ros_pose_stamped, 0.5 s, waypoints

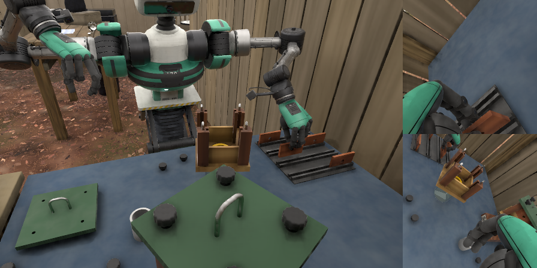R 405 -281 294, 13 -7 -99, 54 84 1, 44, tips 15 17 125, 23 76 126, 7 76 125, -10 40 66, -22 39 60. L 516 306 84, 0 20 -98, -100 -2 -1, 3, tips 15 -36 125, 23 -54 126, 7 -55 125, -10 -40 61, -21 -40 56. Base. Camera 1057 -170 513, -82 26 -51, 30 95 0
right_pose: {position: {x: 0.4051, y: -0.2813, z: 0.2940}, orientation: {x: 0.280, y: 0.957, z: -0.016, w: 0.070}}
right_gripper: {position: 0.0442}
right_thumb: {thumb_x: 0.0149, thumb_y: 0.0170, thumb_z: 0.1247}
right_index: {index_x: 0.0235, index_y: 0.0762, index_z: 0.1257}
right_middle: {middle_x: 0.0066, middle_y: 0.0763, middle_z: 0.1253}
right_ring: {ring_x: -0.0097, ring_y: 0.0403, ring_z: 0.0662}
right_little: {little_x: -0.0216, little_y: 0.0393, little_z: 0.0595}
left_pose: {position: {x: 0.5162, y: 0.3061, z: 0.0843}, orientation: {x: -0.710, y: 0.697, z: 0.069, w: 0.072}}
left_gripper: {position: 0.0034}
left_thumb: {thumb_x: 0.0151, thumb_y: -0.0363, thumb_z: 0.1246}
left_index: {index_x: 0.0235, index_y: -0.0545, index_z: 0.1259}
left_middle: {middle_x: 0.0067, middle_y: -0.0550, middle_z: 0.1252}
left_ring: {ring_x: -0.0100, ring_y: -0.0400, ring_z: 0.0611}
left_little: {little_x: -0.0212, little_y: -0.0400, little_z: 0.0556}
base: {forward: 0.0000, left: 0.0000, turn_left: 0.000}

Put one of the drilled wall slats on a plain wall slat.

right_pose: {position: {x: 0.4055, y: -0.2811, z: 0.2942}, orientation: {x: 0.282, y: 0.957, z: -0.018, w: 0.069}}
right_gripper: {position: 0.0438}
right_index: {index_x: 0.0235, index_y: 0.0763, index_z: 0.1257}
right_ring: {ring_x: -0.0098, ring_y: 0.0403, ring_z: 0.0659}
right_little: {little_x: -0.0215, little_y: 0.0390, little_z: 0.0591}
left_pose: {position: {x: 0.4985, y: 0.2593, z: 0.1849}, orientation: {x: -0.710, y: 0.697, z: 0.070, w: 0.071}}
left_gripper: {position: 0.0000}
left_thumb: {thumb_x: 0.0162, thumb_y: -0.0488, thumb_z: 0.1206}
left_index: {index_x: 0.0219, index_y: -0.0475, index_z: 0.1234}
left_middle: {middle_x: 0.0061, middle_y: -0.0499, middle_z: 0.1226}
left_ring: {ring_x: -0.0099, ring_y: -0.0410, ring_z: 0.0577}
left_little: {little_x: -0.0214, little_y: -0.0411, little_z: 0.0527}
base: {forward: -0.0002, left: 0.0000, turn_left: 0.000}
